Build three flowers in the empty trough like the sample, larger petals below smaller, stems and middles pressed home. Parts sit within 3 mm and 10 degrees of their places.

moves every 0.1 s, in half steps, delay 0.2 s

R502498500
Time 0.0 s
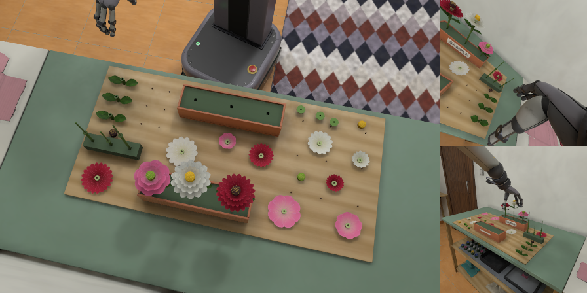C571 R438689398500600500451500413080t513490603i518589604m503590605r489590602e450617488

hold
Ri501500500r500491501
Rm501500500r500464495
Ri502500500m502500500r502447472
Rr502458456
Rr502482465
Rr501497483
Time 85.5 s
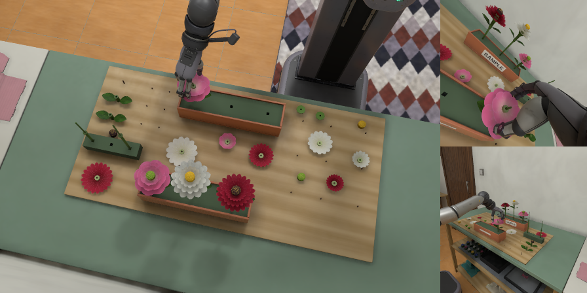C571 R477726373500600499453499412062t512502605i520577605m505578605r491535550e507700470

hold
Rr500500503
hold
hold
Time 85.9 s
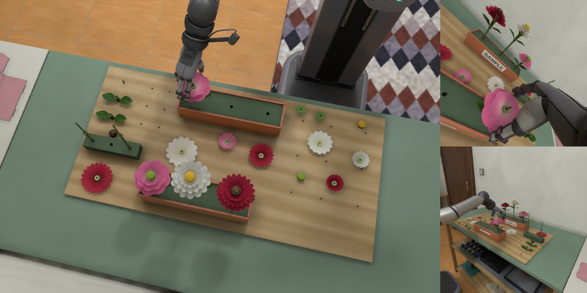C571 R477726373500600499453499412080t512493604i520586605m505586605r491534554e507700470

R506498503
R506482503
R508466500
R519454485500506500500
R535456466500514500500
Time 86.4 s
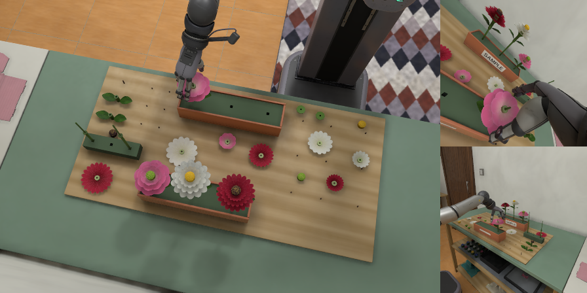C571 R477725373500600499453499412080t512492604i520586605m505587605r491534555e507699470

R556476441500524500500
R569498426500532500500
R572518420500538498500
R569532426500542500500
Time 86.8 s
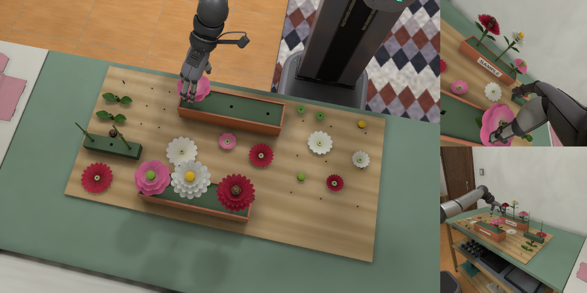C571 R483718366500600499445499416080t512492604i520586605m505587605r491534555e503694465

R561550434500544500500
R554566443500544500500
R543586453498544500500
R535600464498542500500
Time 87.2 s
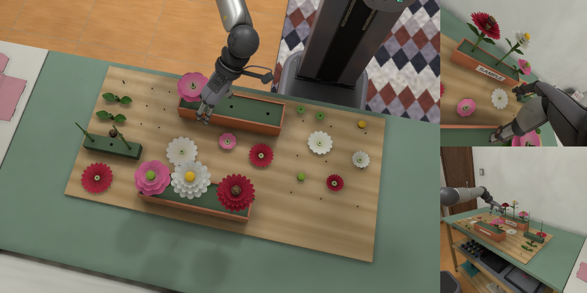C571 R494724353499600500426499432080t512492604i520586605m505587605r491534555e498675450

R526602479498536500500
R516592489500528500500
R509570498500520500500
R506548501
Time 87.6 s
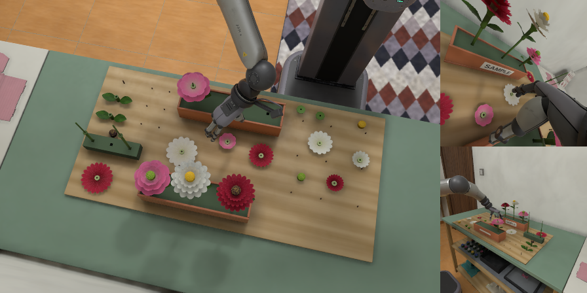C571 R500741346499600500413499451080t512492604i520586605m505587605r491534555e501663430

R503528505
R501514504500502500500
hold
hold
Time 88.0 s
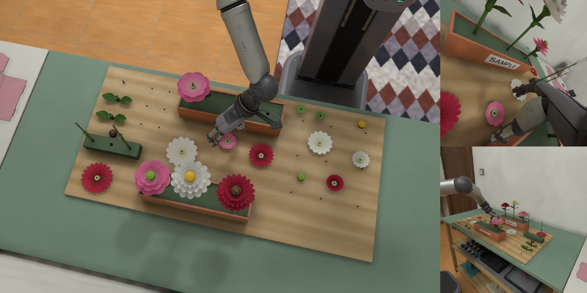C571 R500749345499600500410499457080t512492604i520586605m505587605r491534555e503664422

hold
hold
hold
R499498508
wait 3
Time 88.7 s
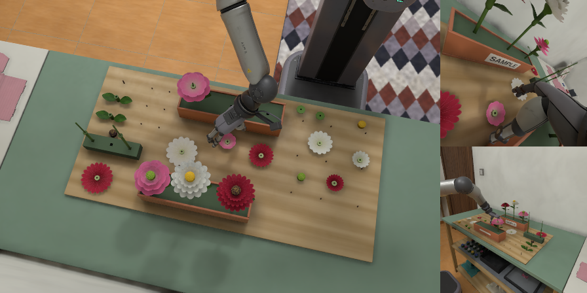C571 R500750345500600500410500457080t512492604i520586605m505587605r491534555e503665421

hold
Rt500508501i500493500m500492500
Ri500490500m500490500
Rt500507501i500497500m500495500
Rt500504500i500497500m500496500
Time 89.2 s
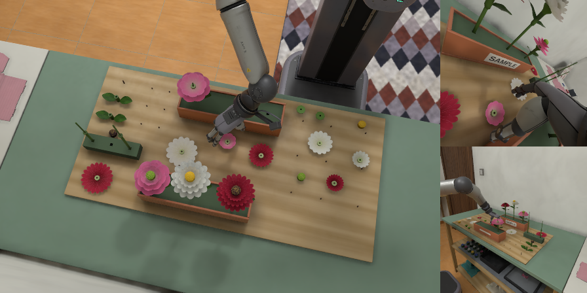C571 R500749345500600500410500457073t512496604i520581606m505582605r491534555e503665422

Rt500504500i500499500m500499500
Rt500502500m500498500
Rt500502500i500501500m500498500
Rt500504500i500499500m500497500r500500498
R499506506t500501500i499500500m500499500r500499500
R499518508500500502500t500498500i500499500m500501500r500500501
R499534508r500500501
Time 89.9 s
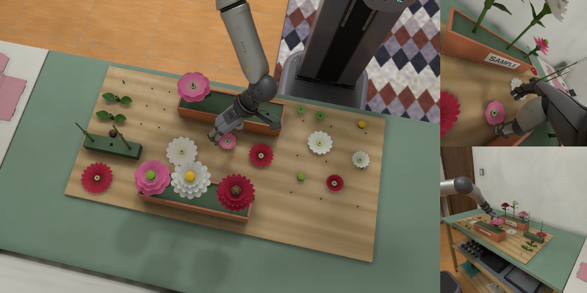C571 R500749345500600500410500457059t512505605i520577606m505575605r491534554e503665422

R499546508499500504500
R499546506
R501538504
R501526504e513520462
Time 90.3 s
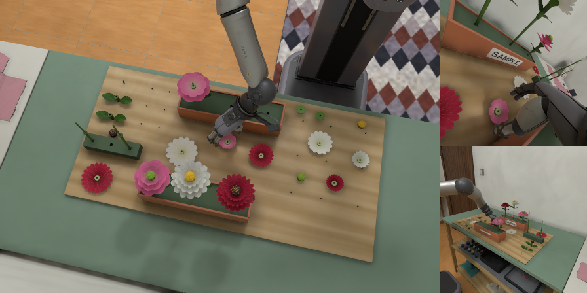C571 R500755346499600500410499457062t512502605i520577606m505576605r491534556e503666420

R501514506e510520471
R501506506e509516475
R501502506e511508472
hold
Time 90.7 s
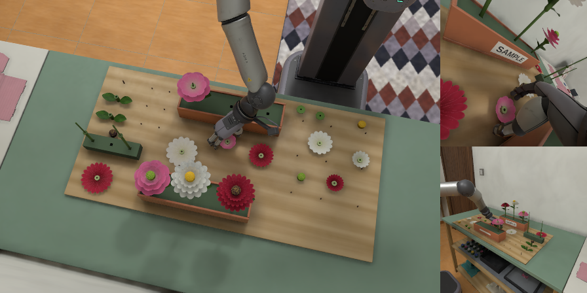C571 R500760346498600500410498457062t512502605i520577606m505577605r491534556e504669417

hold
hold
Rt500503500i500498500m500496500
Rt500504500i500497500m500495500
Ri500497500m500495500
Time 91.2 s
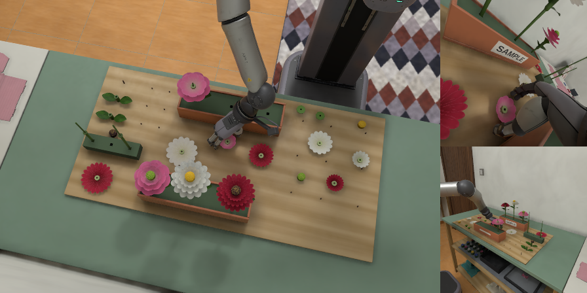C571 R500760346498600500410498457062t512502605i520577606m505576605r491534555e504669417

Rt500504500i500497500m500495500
Rt500504500i500497500m500495500
Rt500504500i500497500m500495500
Rt500504500i500497500m500495500
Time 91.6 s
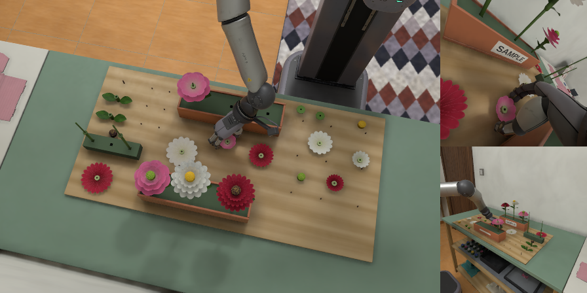C571 R500760346498600500410498457052t512507605i520573606m505570605r491534556e504669417

Rt500504500i500496500m500495500
Rt500499500i500496500m500499500
Ri500496500
Ri500495500
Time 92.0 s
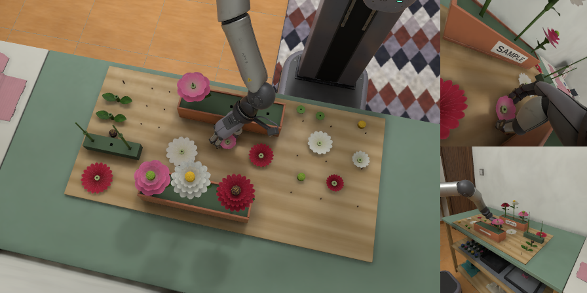C571 R500760346498600500410498457045t512510605i520568606m505566606r491534556e504669417

Ri500494500
Rt500501500i500499500m500499500
Rt501506499i499499499m500497499r500500499
Rr500500497
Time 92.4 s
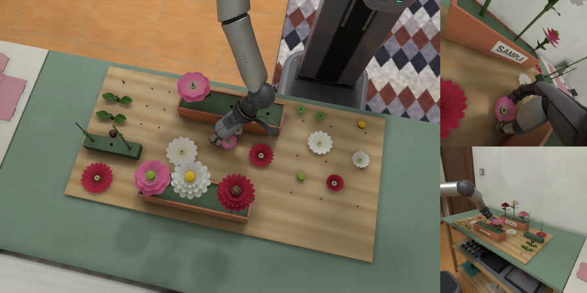C571 R500760346498600500410498457045t512507605i520564606m505565606r491534555e504669417

Ri500497500
R501498504i500496500m500497500r500500498
R501490504r500501498
R501478504500500500500
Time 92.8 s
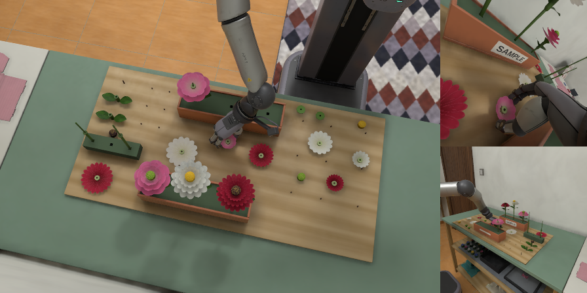C571 R500760346498600500410498457042t513510604i520565606m505564605r491534553e504669417

R501466506
R500456508
R499444508t499504500
R499434508
